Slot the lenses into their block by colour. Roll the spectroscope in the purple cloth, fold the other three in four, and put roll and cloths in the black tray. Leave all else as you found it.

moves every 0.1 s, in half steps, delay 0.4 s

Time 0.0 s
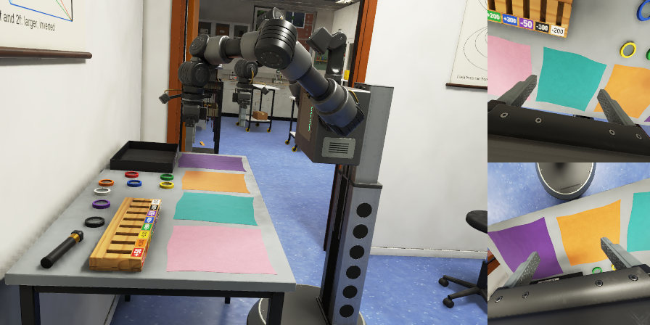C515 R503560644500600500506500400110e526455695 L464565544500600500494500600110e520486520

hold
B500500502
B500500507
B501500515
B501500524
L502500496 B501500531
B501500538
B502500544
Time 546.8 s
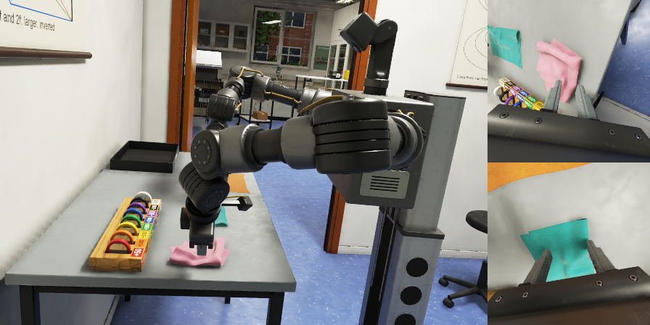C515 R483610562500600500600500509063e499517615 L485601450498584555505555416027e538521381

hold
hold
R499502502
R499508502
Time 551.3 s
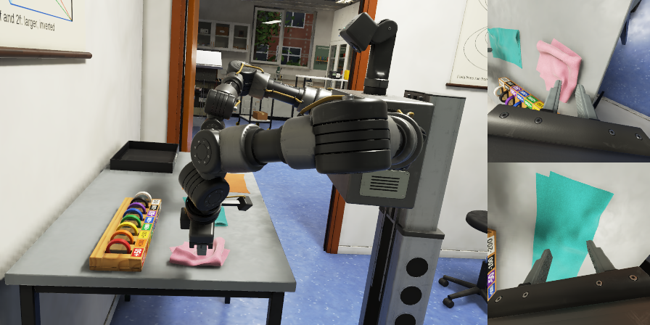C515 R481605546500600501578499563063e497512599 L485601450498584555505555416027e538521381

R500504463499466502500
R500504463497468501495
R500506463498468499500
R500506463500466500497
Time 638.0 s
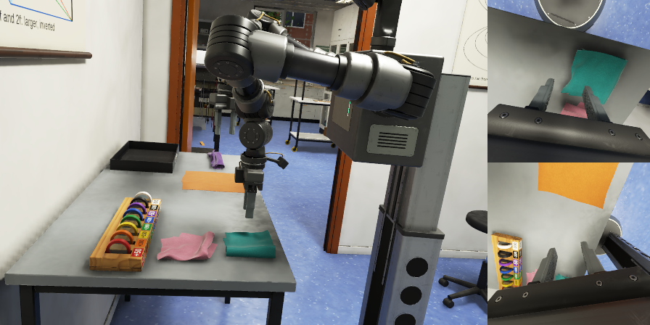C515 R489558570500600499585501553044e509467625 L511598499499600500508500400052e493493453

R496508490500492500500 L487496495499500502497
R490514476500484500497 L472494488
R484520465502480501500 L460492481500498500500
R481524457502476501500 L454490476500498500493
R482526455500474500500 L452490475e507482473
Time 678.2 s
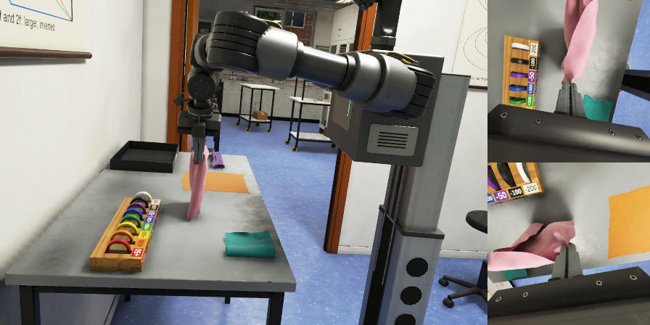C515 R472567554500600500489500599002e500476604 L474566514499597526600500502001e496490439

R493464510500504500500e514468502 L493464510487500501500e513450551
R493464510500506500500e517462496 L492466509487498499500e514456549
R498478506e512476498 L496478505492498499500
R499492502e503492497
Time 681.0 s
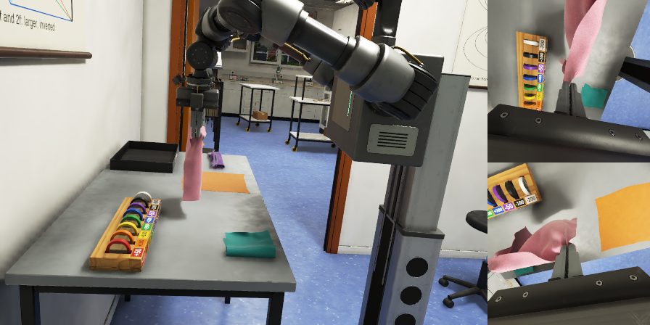C515 R470553559500600500496500600002e505465607 L471552518500600507600500504001e500469460

R496504505 L496504498
R490508509 L490508498497500501500
R487508510 L488508497496500500500
R486508512 L488508497496500498500
R486510512 L490508498496500498500
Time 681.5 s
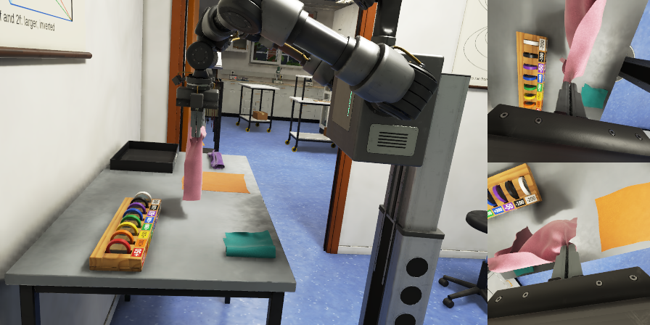C515 R470553559500600500496500600002e505465607 L471552518500600507600500504001e500469460

R487510510 L490508498496500500500e503494519
R490508509 L490510498e505488519
R490508509501500503500 L488508497496500500500
R489508511 L489508495
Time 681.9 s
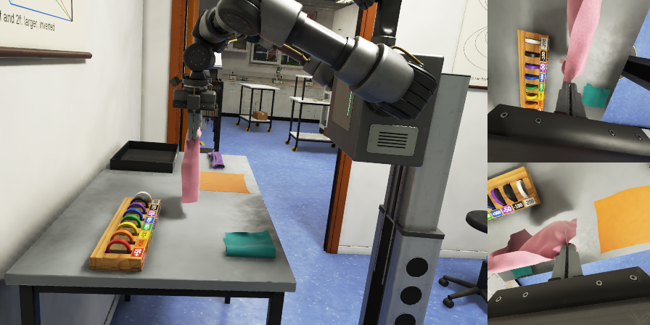C515 R467554561501600500496500600002e504466607 L468553517500600505600500503001e499470462

R489508511 L491508496497500501500
R491504507
L498500499498500499500
L501500498
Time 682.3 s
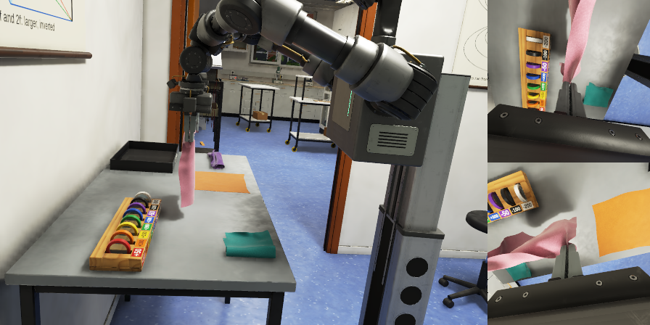C515 R465556563500600500496500600002e504468608 L466555517500600502600500503001e500469466

L501500498
hold
hold
hold
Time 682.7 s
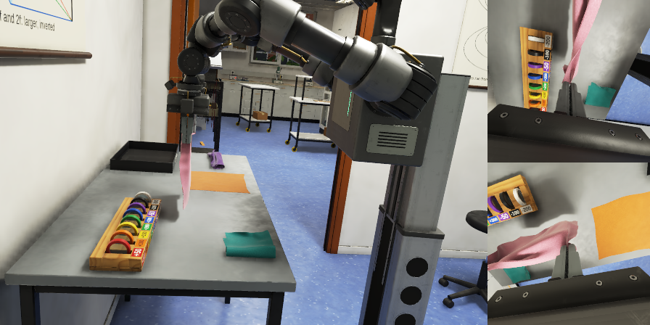C515 R463557564500600500496500600002e503469608 L465557517500600500600500503001e500470467

hold
hold
hold
hold
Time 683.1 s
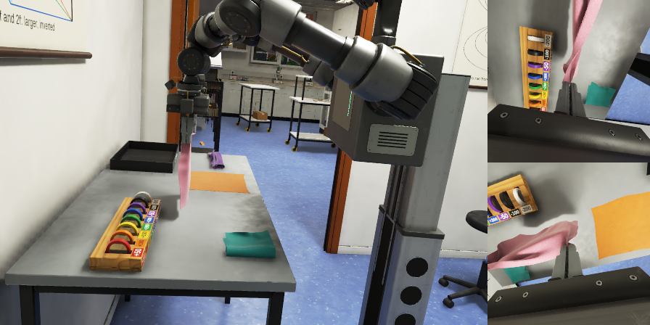C515 R463557564500600500496500600002e503469608 L465557516500600500600500503001e499470468

hold
hold
hold
hold
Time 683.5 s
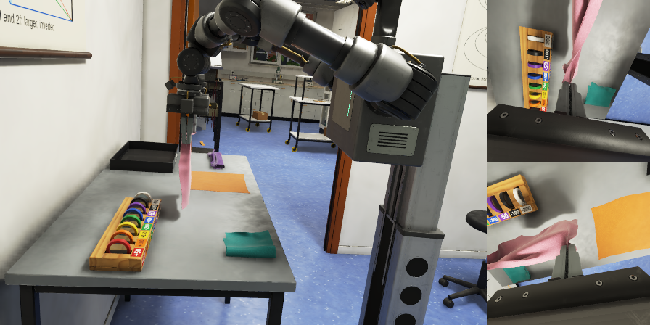C515 R463557564500600500496500600002e503469608 L465557516500600500600500503001e499470468

hold
hold
hold
hold
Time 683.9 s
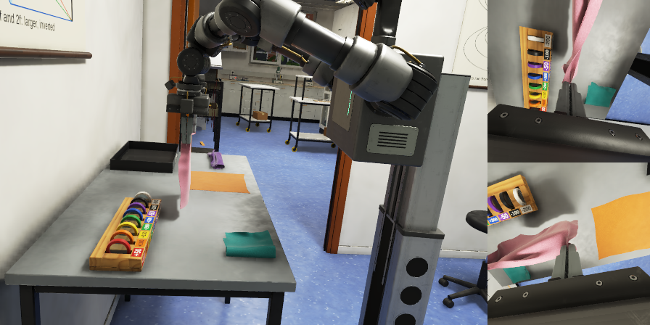C515 R463557564500600500496500600002e503469608 L465557516500600500600500503001e499470468

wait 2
R500508500 L500506500
R501514498501502498500 L500516500
R502518496 L498520499
R502520496 L500522500
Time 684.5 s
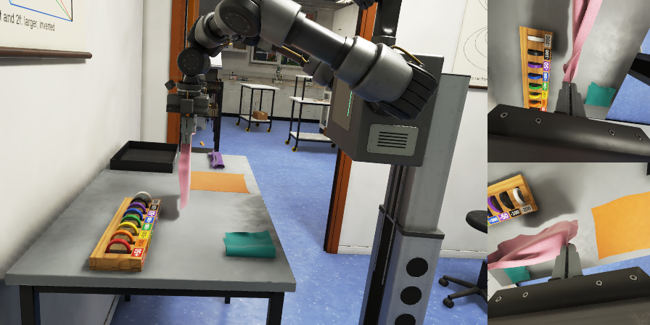C515 R463557564500600500496500600002e503469608 L465557516500600500600500503001e499470468

R505522498 L506522501
R511522500 L513522501
R520522500 L519522502
R526524500 L525524502
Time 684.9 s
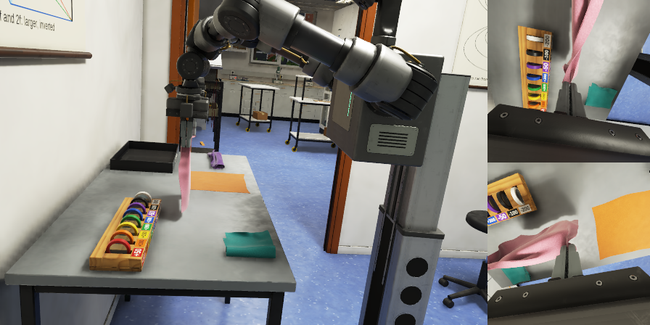C515 R463561564500600500497500600002e503470607 L464560516500600500600500503001e499472468

R530524502 L530524502
R530524502 L530524500
R528526501 L528526501
R528528501 L528528501e497510497
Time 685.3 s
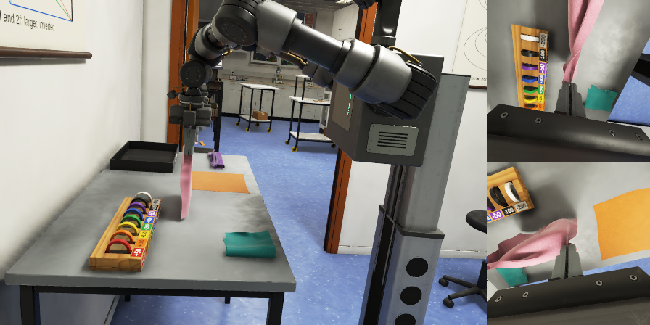C515 R466566564500600500497500600002e502473608 L467565517500600500600500503001e498475467

R528528501 L528530501
R530528502 L528530501
R530528500 L530530500
R532530501e498512506 L532530501
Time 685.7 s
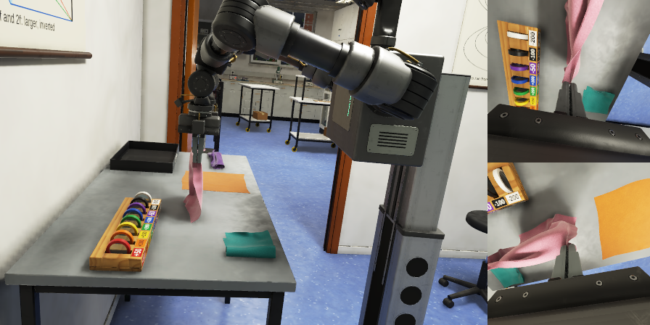C515 R472571564500600500497500600002e501476612 L474571517500600500600500503001e496478465

R530530500 L532530503
R532530503 L532530503
R532530503 L532530503
R530530502 L530530502
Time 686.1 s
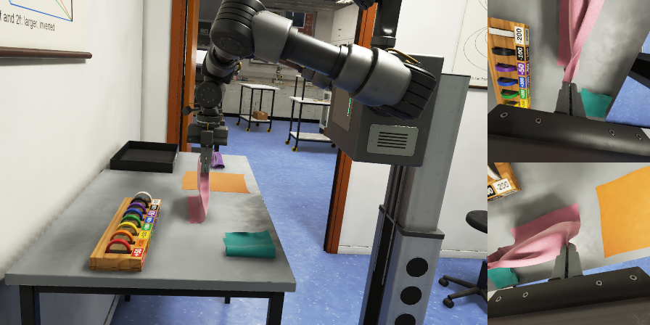C515 R478578564500600500497500600002e501480614 L480577517500600500600500503001e495481464

R528528501 L529530499
R530528502 L529528499
R530528502 L530528500
R530528502 L530528502
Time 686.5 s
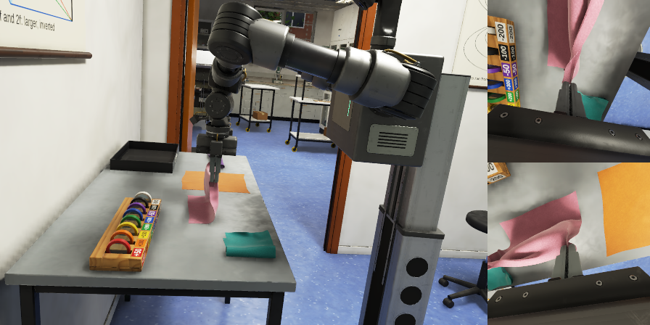C515 R485584564500600500497500600002e500484615 L486584518500600500600500503001e494485464

R530528502 L530528502
R530528500 L530528502
R529528499 L530528500e498516510
R528526501 L529526499
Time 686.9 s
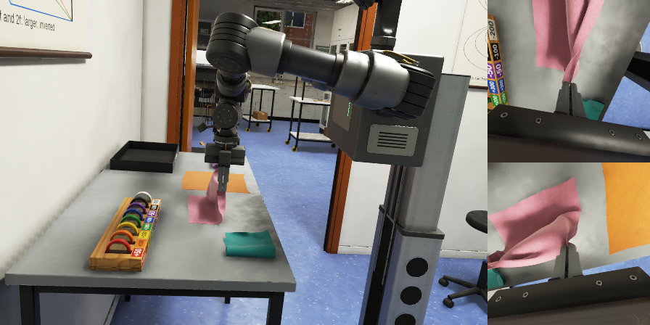C515 R491590565500600500497500600002e499488616 L493590518500600500600500503001e493490464

R528526501 L528526501
R528526501 L528526501
R528524501 L528524501
R528524501 L528524501
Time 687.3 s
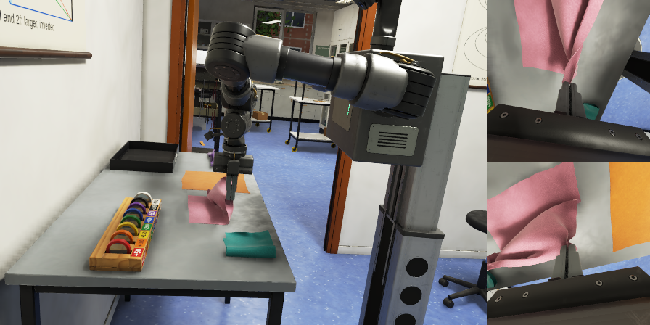C515 R497596565500600500497500600002e498493616 L499596518500600500600500503001e493495466

R528524501 L526524500
R528524501e497518492 L528524501
R526522500e497514492 L528522501
R525522502 L525522502
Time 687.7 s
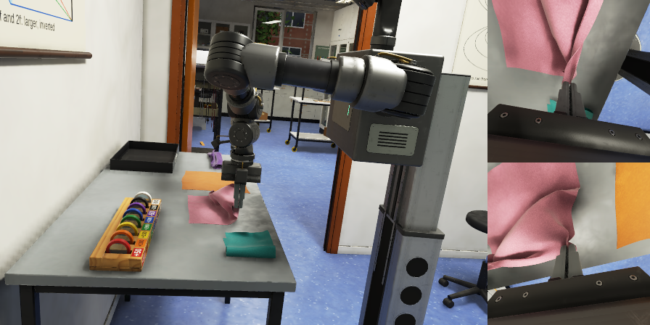C515 R504602565500600500497500600002e497498615 L505602518500600500600500503001e492499468

R523518501 L523520501
R523516501 L522516500
R520514500 L520514500
R517512501 L517512501
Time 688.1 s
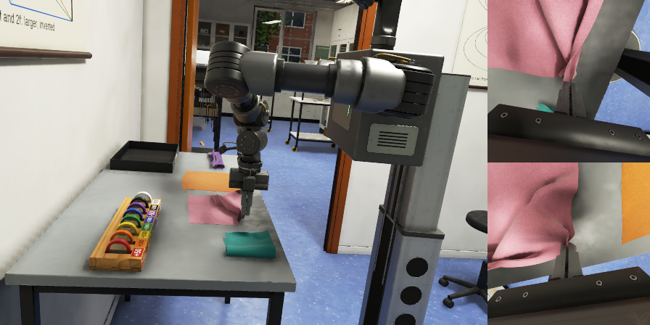C515 R509607565500600500497500600002e497502614 L511607518500600500600500503001e492504470

R515510500 L515510500
R514510502 L515510500
R513508501 L514508502
R511506500 L511506500
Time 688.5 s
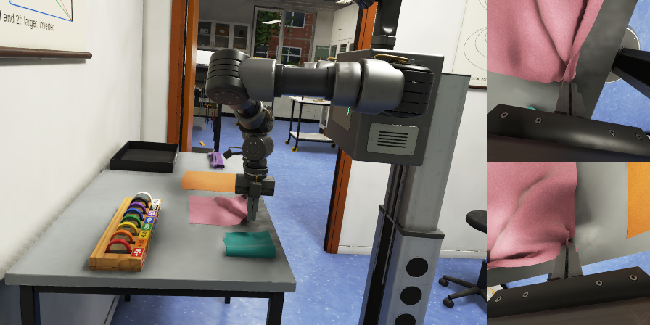C515 R514611565500600500497500600002e496506613 L515611518500600500600500503001e492508472

hold
L503500499
R500500500
hold
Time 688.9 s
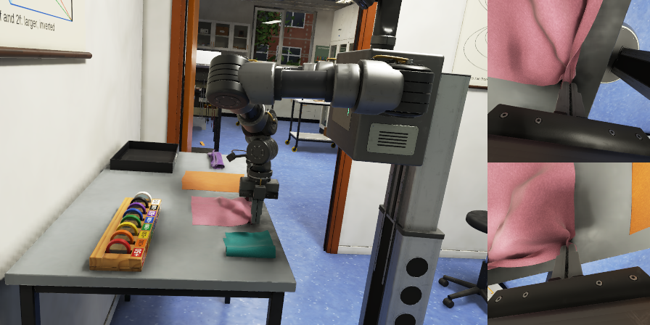C515 R517613565500600500497500600002e496509612 L518613519500600500600500503001e493511474

L500502500
R500508500 L500508500
R500516500 L500516500
R500514500 L500514500
hold
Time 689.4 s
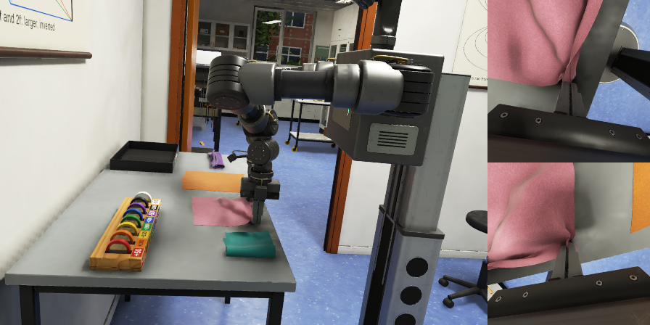C515 R517613565500600500497500600002e496510612 L519613518500600500600500503001e493511474

hold
R500502500500500500510 L500504500500500500510
R500502504500500500509 L503502499498500499508
R501502509500500500514 L505502498498500499512
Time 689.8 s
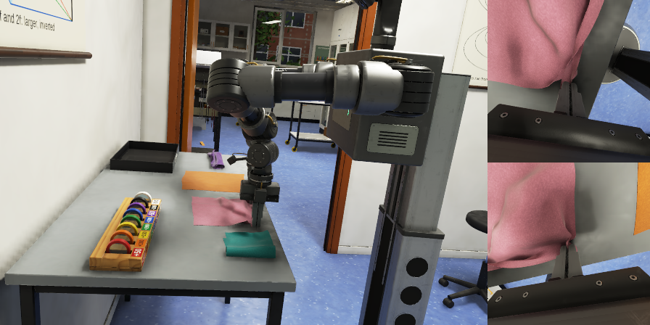C515 R517615565500600500497500600002e496512612 L519615519500600500600500503001e493513474

R502502512 L505502498
R502500512500500500513 L505502498500500500509
R500500511 L506502496
R501502509500500500506 L506502496501500498504
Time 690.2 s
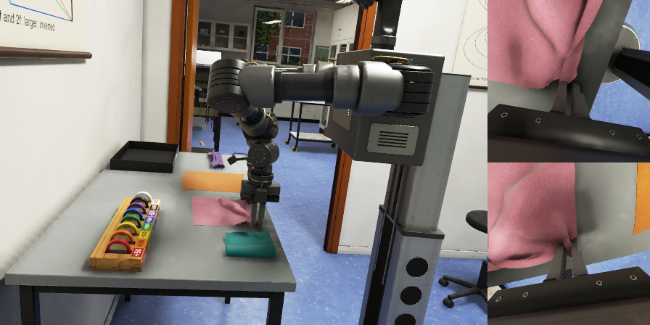C515 R517615566500600500497500600012e496512612 L519615518500600500600500503009e493513474

R501500509 L505502498
R500500511500500500506 L505502498500500500505
R500502511 L508502497
R502502512500500500507 L507502499498500499504
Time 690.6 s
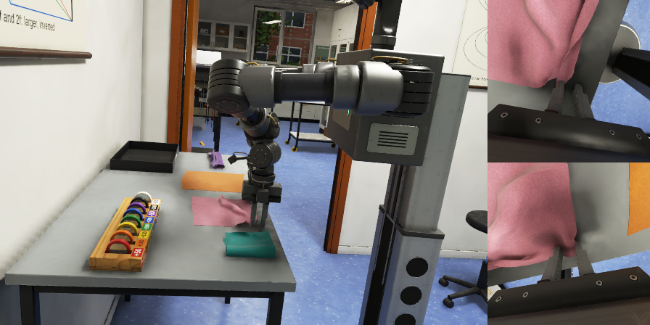C515 R518615568500600500497500600030e497512614 L520615518499600500600501503022e493513475

R502502512 L507502499
R500502511501500498506 L506502496499500497505
R500502511 L506502496
R500502511 L505502498500500500500
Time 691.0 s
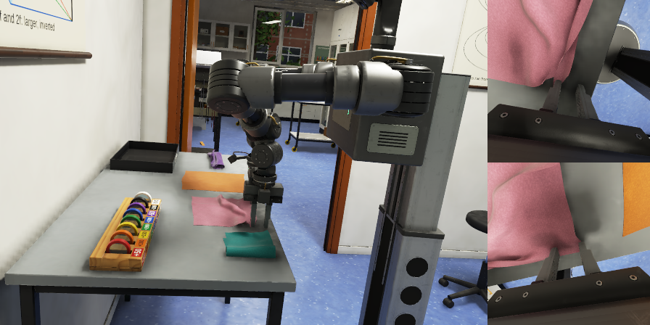C515 R518615570500600500497500600042e498512617 L521615518499600500600501503031e493514474

R501502507502500501500 L505502498
R500502504
hold
hold
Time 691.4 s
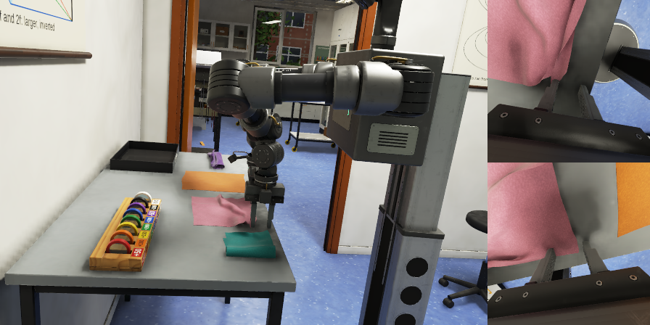C515 R518615572501600500497500600050e498512619 L522615517500600500600500503037e493514475

L501502498499500497496
R503502503 L504502500
R506502502 L507502499500500500492
R508502501 L510502498
R508502501 L512502498498500499495
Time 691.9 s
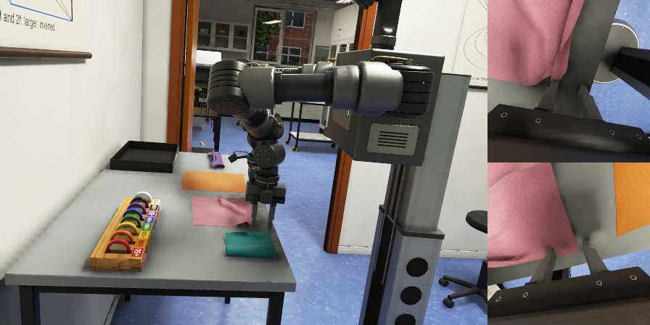C515 R518615573500600500497500600049e498512620 L523615517499600500600501503037e493514475

R508502501 L512502498
R508502501 L509502499499500497496
R510502502 L509502499
R508502501 L510502498500500500496
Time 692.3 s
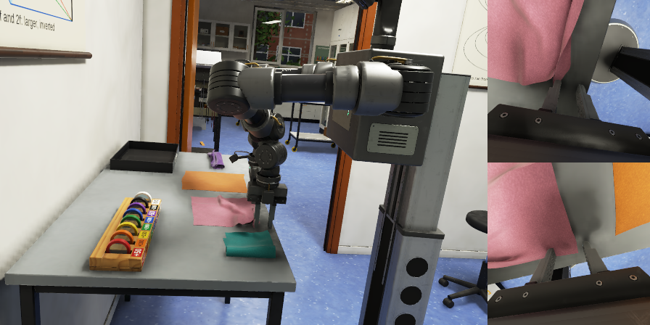C515 R519615573500600500497500600049e498512620 L524615517499600500600501503024e493514475

R508502501 L512502498
R508502501 L512502498498500499496
R508502501 L512502498
R508502501 L510502498
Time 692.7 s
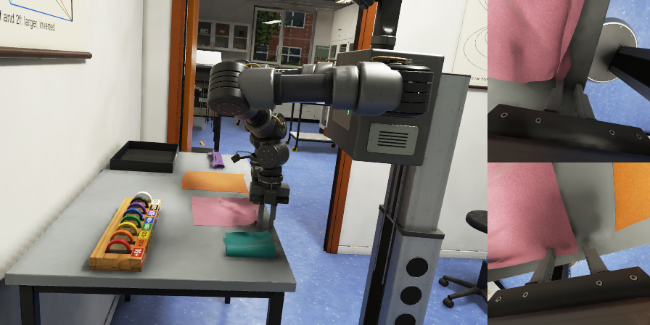C515 R521615573500600500497500600049e498512620 L526615517500600500600500503016e493515476

R506502501
hold
hold
R502488501500508500500 L503488497501498498500
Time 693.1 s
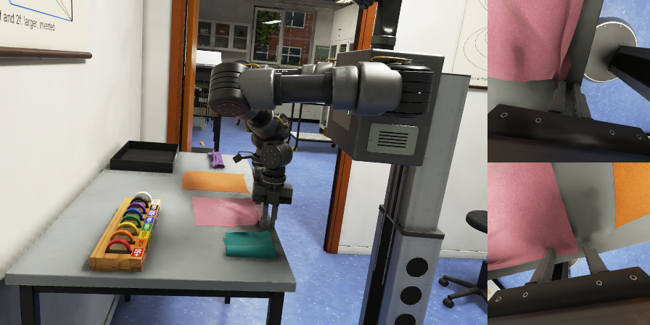C515 R522615573500600500497500600049e498513619 L528615517499600500600501503013e494515478

R500472500502516501500 L502474496501498498503
R498466499502518501500 L499468497
R498468499500518500500 L497468497501500498503
R494472499500526500500 L494470499
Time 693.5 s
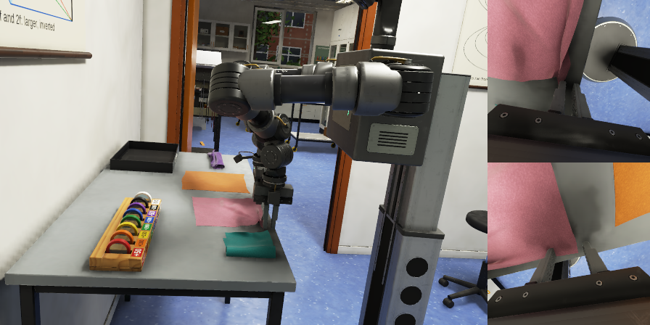C515 R523615573500600500498500600049e498513619 L528615517500600500600500503012e494515478

R491472501501532498500 L489472500500500500503
R485474500500536500500 L485474500
R483474499500536500497 L478474500500500500503
R480476500500536500500 L477478499
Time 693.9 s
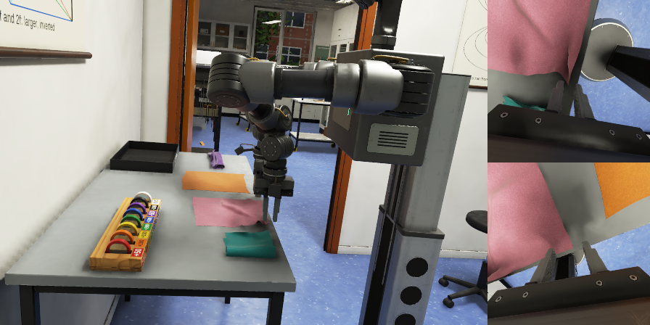C515 R522608573500600500512500599049e498507619 L528608516501600500600499504019e493510476

R478480500500538500500e504470506 L474480500500500500503
R477486499500538500500e504480502 L473486502
R478490500500536500500e504490502 L474490500
R478496500500534500500e502492505 L475494498
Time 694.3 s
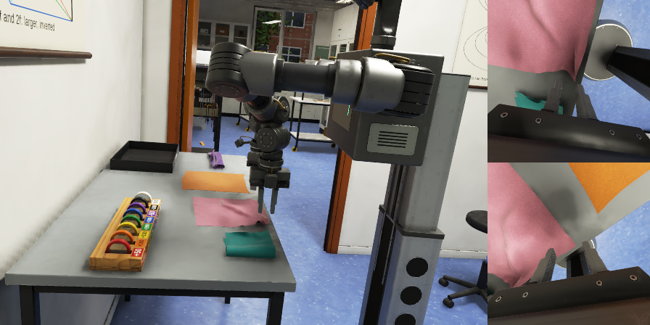C515 R519602573500600500538500592046e499501620 L524603516501600500600499504025e493504473

R479498498500534500500 L477498499500500500504
R481500498500532500500 L478502500
R481500498500532500500 L478502501
R480502500500532500500 L478500501
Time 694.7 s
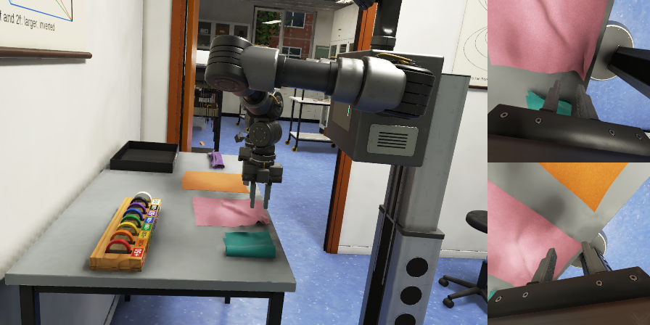C515 R514600573500600500562500578046e499497621 L519600516501600500600499504028e492501470

R478502500500534500500 L478500501500500500505
R479500498500534500500 L478500501
R479500498500532500500 L478502501
R480502500500532500500 L478502501
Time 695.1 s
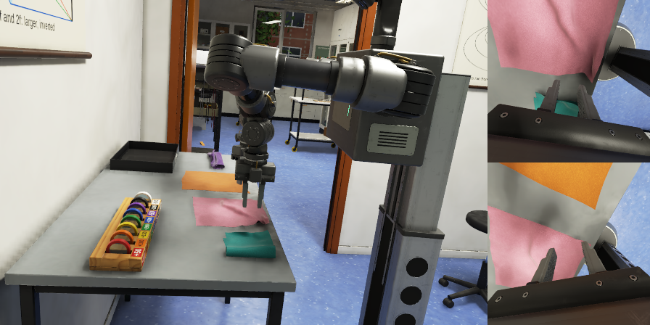C515 R510600573500600500580500561046e500496622 L514600516501600500600499504032e492500468

R478502500500534500497 L476502501500500500504e501494498
R477502499500532500500 L475502502
R477502499500532500500 L477502503
R478502500500532500500e500500500 L478502501
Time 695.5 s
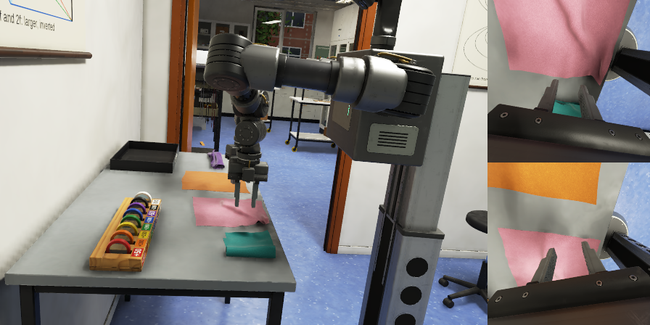C515 R505600573501600500592499539046e500497623 L509600516501600500600499504037e492500466

R480504500500530500500e499498497 L478504501
R487502499500520500500e499500497
L497502501499500502503
L500500500
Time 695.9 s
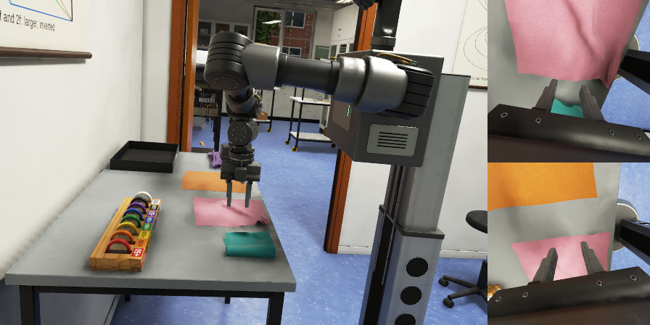C515 R500600573501600500599499515043e500498624 L504600517501600500600499504041e492500466

hold
hold
hold
hold
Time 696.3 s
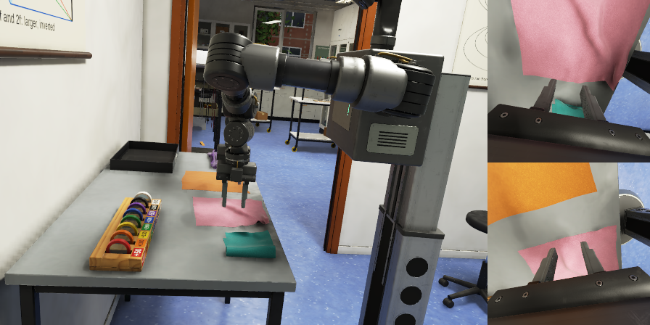C515 R498601573501600500600499503043e500498623 L501601517501600500600499504044e492500466

R496516494499494502500 L509516499502494501500
R493530491499490502500 L517530496502490501500
R493534491502488501500 L518534494500490500500
R493530491502488501500 L512530497500490500500
R497528492500488500500 L510528498500488500500
R497524497499490502500 L507524499500488500500
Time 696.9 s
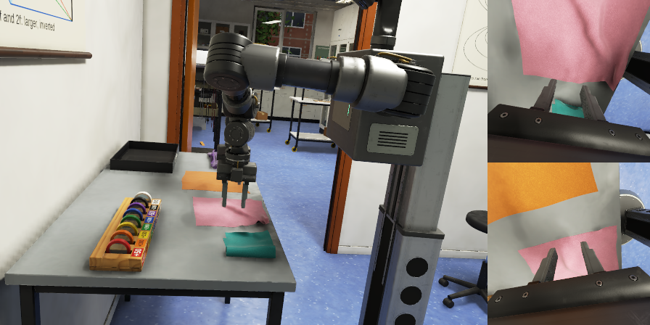C515 R498602572500600500600500505043e500499623 L502602517500600500600500505044e492501466

R498520499499494502500 L504520500
R500520500 L500518500
R500516500 L500516500
R500512500 L500514500
